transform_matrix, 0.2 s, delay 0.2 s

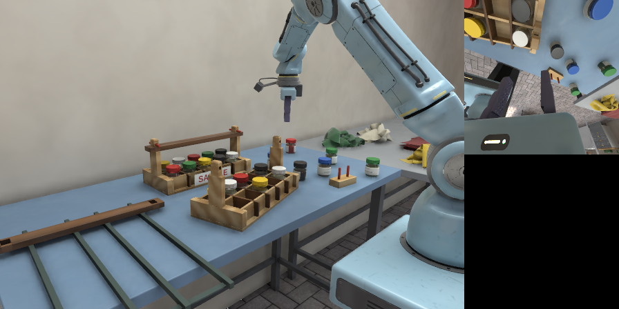R 571 -126 228, 0 0 -100, 65 -76 0, 50. Base. Camera -93 696 383, 72 -64 -26, -67 -75 0
matrix: 0.760 0.650 0.001 0.571 0.650 -0.760 -0.002 -0.126 0.000 0.002 -1.000 0.228; gripper: 0.050
base: 0.000 0.000 0.000

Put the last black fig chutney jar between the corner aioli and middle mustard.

matrix: 0.567 0.823 0.000 0.580 0.823 -0.567 0.001 -0.201 0.001 -0.001 -1.000 0.180
